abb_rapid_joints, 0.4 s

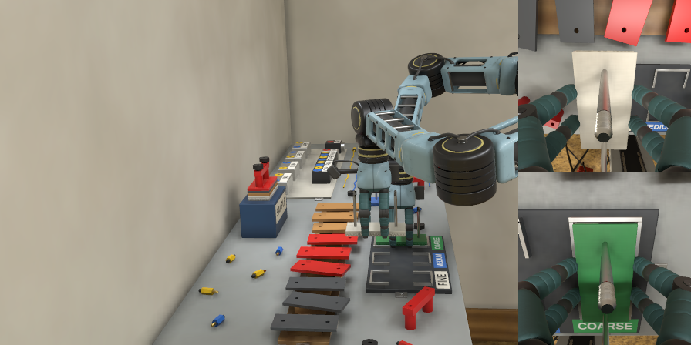R joints 93 34 -115 113 -98 67 -10, 387 -95 25, 0 0 -100, 1 -100 0, 50, tips 19 -32 131, 19 34 131, -19 34 131, -19 -33 131. L joints 73 44 -73 111 -100 99 -24, 434 145 133, 0 0 -100, 1 -100 0, 50, tips 19 33 131, 19 -34 131, -19 -34 131, -19 33 131. Torso joints 739. Base. Camera 366 1543 596, 20 -95 -24, -98 -19 -6
T_ROB_R: MoveAbsJ [92.9,33.5,-115.4,113.5,-97.9,67.3,-9.7], vmax, fine, tool0;
T_ROB_R: g_MoveTo 50.3;
T_ROB_R: Set_thumb [18.6,-32.4,130.5];
T_ROB_R: Set_index [18.6,34.1,130.9];
T_ROB_R: Set_middle [-18.6,34.0,130.9];
T_ROB_R: Set_ring [-18.6,-32.6,130.7];
T_ROB_L: MoveAbsJ [73.0,43.7,-73.0,111.4,-99.7,98.9,-24.5], vmax, fine, tool0;
T_ROB_L: g_MoveTo 50.4;
T_ROB_L: Set_thumb [18.6,32.9,130.6];
T_ROB_L: Set_index [18.6,-33.7,131.0];
T_ROB_L: Set_middle [-18.6,-33.7,131.0];
T_ROB_L: Set_ring [-18.6,33.0,131.0];
Set_torso [739.3];
Set_base [0.0,0.0,0.0];

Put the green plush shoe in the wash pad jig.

T_ROB_R: MoveAbsJ [92.9,33.6,-115.4,113.5,-97.9,67.3,-9.9], vmax, fine, tool0;
T_ROB_R: g_MoveTo 51.7;
T_ROB_R: Set_thumb [18.6,-34.7,130.6];
T_ROB_R: Set_index [18.6,36.2,130.8];
T_ROB_R: Set_middle [-18.6,36.2,130.9];
T_ROB_R: Set_ring [-18.6,-34.8,130.7];
T_ROB_L: MoveAbsJ [66.9,44.5,-77.5,117.4,-106.4,93.8,-19.0], vmax, fine, tool0;
T_ROB_L: g_MoveTo 35.8;
T_ROB_L: Set_thumb [18.6,21.8,128.6];
T_ROB_L: Set_index [18.6,-13.0,126.3];
T_ROB_L: Set_middle [-18.6,-12.9,126.3];
T_ROB_L: Set_ring [-18.6,12.6,126.3];
